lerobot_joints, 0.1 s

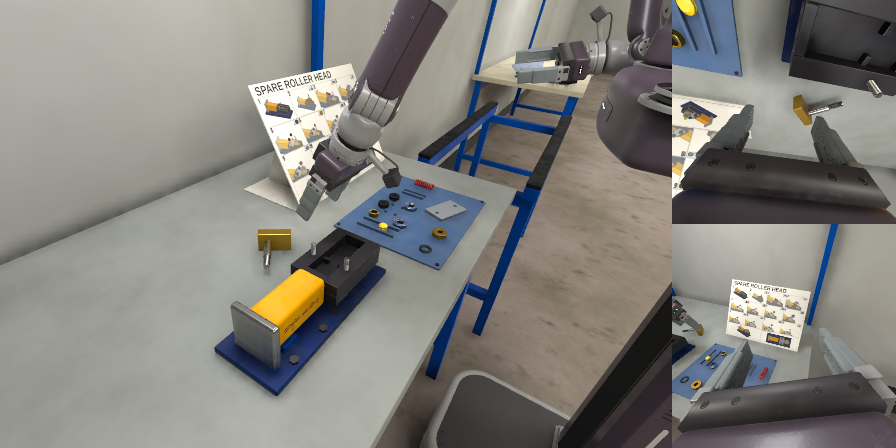R joints 60 15 61 132 -71 -86 138, 322 -224 318, 94 26 -21, 31 -92 25, 94. L joints 13 36 58 64 -74 -5 62, 522 276 106, 41 0 -91, -1 100 0, 81. Torso joints 906. Base. Camera 173 766 448, 45 -71 -54, -82 -56 6
{"right_j1.pos": 59.7, "right_j2.pos": 15.1, "right_j3.pos": 60.9, "right_j4.pos": 132.3, "right_j5.pos": -71.0, "right_j6.pos": -86.0, "right_j7.pos": 137.6, "right_grip.pos": 100, "left_j1.pos": 13.2, "left_j2.pos": 35.7, "left_j3.pos": 58.0, "left_j4.pos": 64.3, "left_j5.pos": -73.9, "left_j6.pos": -5.5, "left_j7.pos": 62.2, "left_grip.pos": 87, "t1.pos": 905.8, "forward.pos": 0.0, "left.pos": 0.0, "turn_left.pos": 0.0}

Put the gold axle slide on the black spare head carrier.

{"right_j1.pos": 59.7, "right_j2.pos": 15.1, "right_j3.pos": 60.9, "right_j4.pos": 132.3, "right_j5.pos": -71.1, "right_j6.pos": -86.0, "right_j7.pos": 137.6, "right_grip.pos": 100, "left_j1.pos": 19.4, "left_j2.pos": 53.6, "left_j3.pos": 31.3, "left_j4.pos": 73.6, "left_j5.pos": -96.0, "left_j6.pos": -15.1, "left_j7.pos": 60.3, "left_grip.pos": 87, "t1.pos": 905.8, "forward.pos": 0.0, "left.pos": -0.3, "turn_left.pos": 0.0}
